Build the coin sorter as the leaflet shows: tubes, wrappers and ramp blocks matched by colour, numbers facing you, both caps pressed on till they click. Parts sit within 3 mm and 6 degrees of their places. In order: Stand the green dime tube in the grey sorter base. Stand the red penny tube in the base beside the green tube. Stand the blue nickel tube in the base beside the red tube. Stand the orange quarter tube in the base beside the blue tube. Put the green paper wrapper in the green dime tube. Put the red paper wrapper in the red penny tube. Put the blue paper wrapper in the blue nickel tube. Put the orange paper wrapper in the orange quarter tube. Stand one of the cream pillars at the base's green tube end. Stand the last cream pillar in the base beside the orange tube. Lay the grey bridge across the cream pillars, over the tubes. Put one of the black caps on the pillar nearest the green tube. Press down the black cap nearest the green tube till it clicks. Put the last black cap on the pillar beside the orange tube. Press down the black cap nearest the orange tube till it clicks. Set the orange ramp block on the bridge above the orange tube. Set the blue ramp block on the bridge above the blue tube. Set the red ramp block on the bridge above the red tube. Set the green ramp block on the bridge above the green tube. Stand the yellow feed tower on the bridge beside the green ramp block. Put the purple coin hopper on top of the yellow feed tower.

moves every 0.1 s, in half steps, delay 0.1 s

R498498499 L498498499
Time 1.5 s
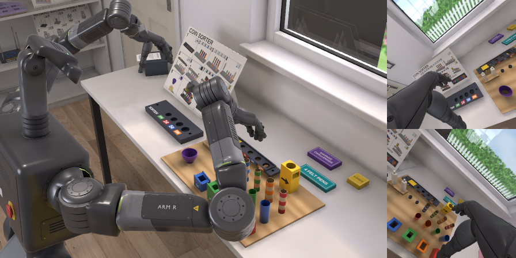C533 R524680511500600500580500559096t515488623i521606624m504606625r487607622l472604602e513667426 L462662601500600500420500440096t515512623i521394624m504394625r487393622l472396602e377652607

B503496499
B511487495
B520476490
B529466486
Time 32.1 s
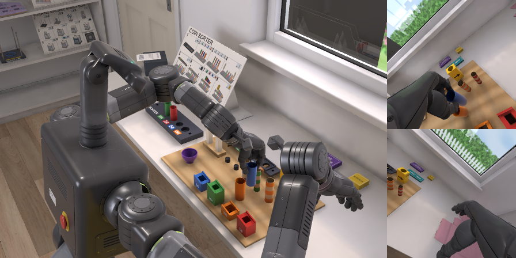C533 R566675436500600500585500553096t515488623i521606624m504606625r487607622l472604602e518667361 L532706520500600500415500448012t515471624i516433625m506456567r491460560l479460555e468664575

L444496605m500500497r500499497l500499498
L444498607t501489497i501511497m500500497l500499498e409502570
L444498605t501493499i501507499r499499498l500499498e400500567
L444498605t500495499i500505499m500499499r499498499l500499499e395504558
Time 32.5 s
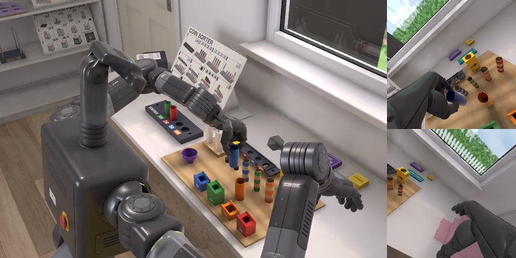C533 R566675436500600500585500553096t515488623i521606624m504606625r487607622l472604602e518667361 L521706542500600500415500448012t515472624i515433625m506456564r490459557l479459552e448665590

L444498605m500499501r499498500e391506550
L442500607r500499501e389508541
L442500607t501493498i501507498m500500501l500500501e390508530
L444498607e390504522
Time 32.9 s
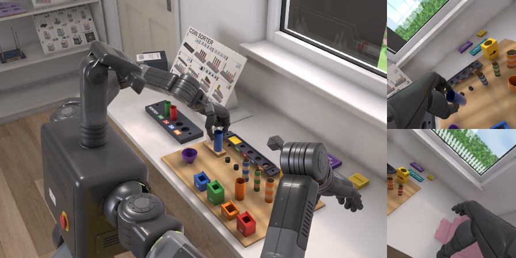C533 R566675436500600500585500553096t515488623i521606624m504606625r487607622l472604602e518667361 L510706564500600500415500448013t515472624i515432625m506455564r490458557l478459552e425666599

L442500607i501508498
L444498605t500491498i501509498m500500499r500500499l500500499
L442498607
L442498607t501489498i502511498r500499498
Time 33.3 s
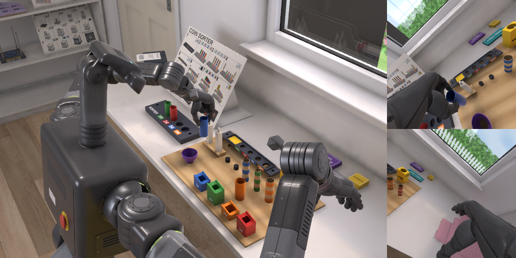C533 R566675436500600500585500553096t515488623i521606624m504606625r487607622l472604602e518667361 L498706587500600500415500448013t515472624i515433625m506455564r490458557l478459552e403668601

L444500607t501488497i502512497m500500499
L444500607t501486496i502514496
L444504605
L446516600
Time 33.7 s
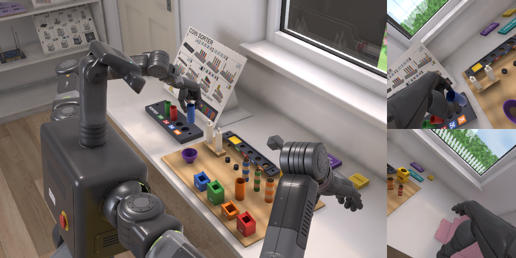C533 R566675436500600500585500553096t515488623i521606624m504606625r487607622l472604602e518667361 L487707609500600500415500448012t515471624i515433625m507455563r490457556l478459551e388669599

L449528595
L460542575
L472552551
L488546524
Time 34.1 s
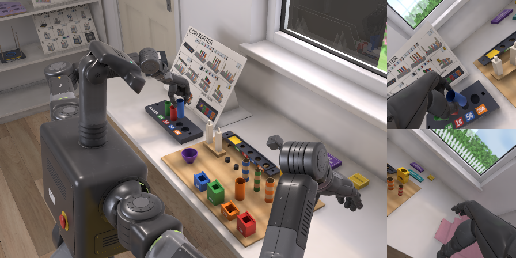C533 R566675436500600500585500553096t515488623i521606624m504606625r487607622l472604602e518667361 L479715625500600499415500448012t515471624i515433625m507455563r490457556l478459551e381671597

L494532508
L498516501t500491498i502509498l500499499
Lt500495499i501505499l501500500
L499498498m500500501r500500501
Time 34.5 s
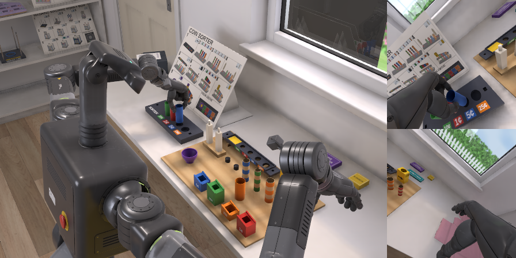C533 R566675436500600500585500553096t515488623i521606624m504606625r487607622l472604602e518667361 L478720626500600500415500448013t515472624i515433625m507455563r490457556l478458551e380671597

Ll501501501
Lm500500502r500501502
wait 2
L501498498
hold
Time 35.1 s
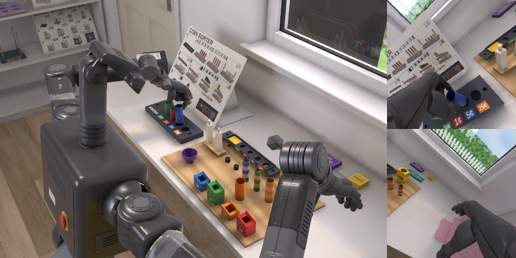C533 R566675436500600500585500553096t515488623i521606624m504606625r487607622l472604602e518667361 L478720626500600500415500448013t515472624i515432625m507455565r490458558l479459552e380671597

hold
hold
L496504499
L494512500501500498500
